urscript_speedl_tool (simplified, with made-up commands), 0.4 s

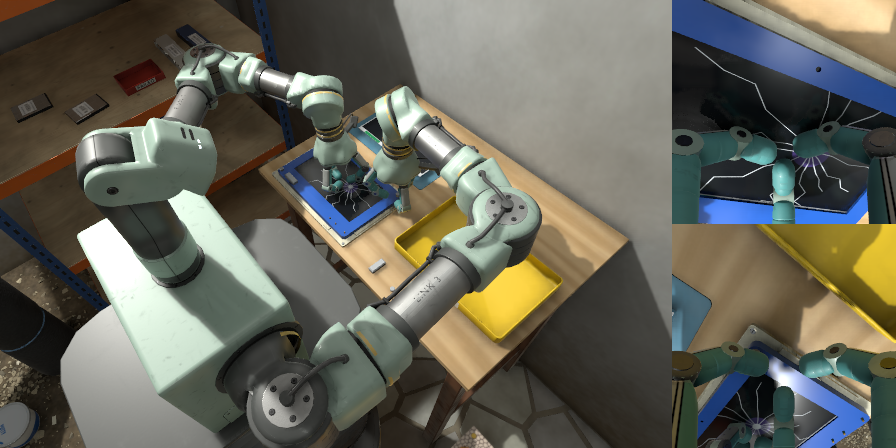R 70 783 615, -1 100 -1, -70 -1 -71, 28, tips 0 -22 133, 19 11 132, -19 11 133. L -45 815 691, 11 99 -9, 99 -11 1, 14, tips 0 17 130, 11 -9 126, -12 -7 128. Base. Camera 1644, -6 82 58, 100 8 0

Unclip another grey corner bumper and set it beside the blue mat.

right: speedl(in_tool([-0.007, -0.030, 0.046, 0.00, 0.01, -0.57]), a=5)
right: rq_move(205)
right: set_thumb([0.000, 0.000, 0.000])
right: set_index([0.000, 0.000, 0.000])
right: set_middle([0.000, 0.000, 0.000])
left: speedl(in_tool([0.000, 0.000, 0.000, 0.00, 0.00, 0.00]), a=5)
left: rq_move(216)
left: set_thumb([0.000, 0.000, 0.000])
left: set_index([0.000, 0.000, 0.000])
left: set_middle([0.000, 0.000, 0.000])
set_base([0.000, 0.000, 0.000])
